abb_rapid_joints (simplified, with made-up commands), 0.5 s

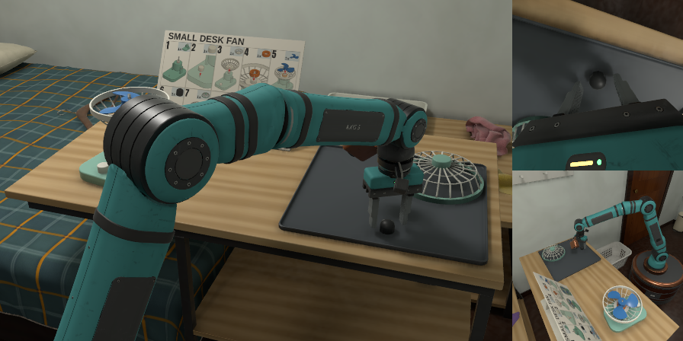R joints 19 22 86 0 71 -58, 822 -264 812, 0 0 -100, -62 78 0, 56. Base. Camera -206 -525 1506, 76 43 -49, 48 -88 -2
MoveAbsJ [19.2,22.4,86.2,0.3,71.1,-57.8], v10, fine, tool0;
g_MoveTo 56.2;
Set_base [0.0,0.0,0.0];

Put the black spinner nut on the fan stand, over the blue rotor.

MoveAbsJ [19.2,22.7,87.2,0.3,69.8,-57.8], v30, fine, tool0;
Set_base [0.2,0.1,0.0];
